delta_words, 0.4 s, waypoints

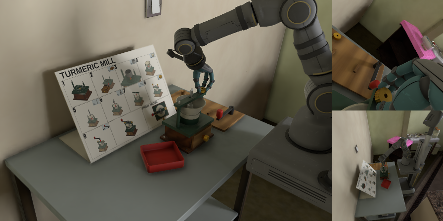R 146 462 962, -1 100 1, 81 0 59, 16, tips 7 25 104, 20 52 104, 3 55 105. Base. Camera 640, 2 50 86, 100 -5 0

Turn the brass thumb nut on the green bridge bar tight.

R right 3 up 1 near 2 cw 1 close 14t515525490i496487495m500491497
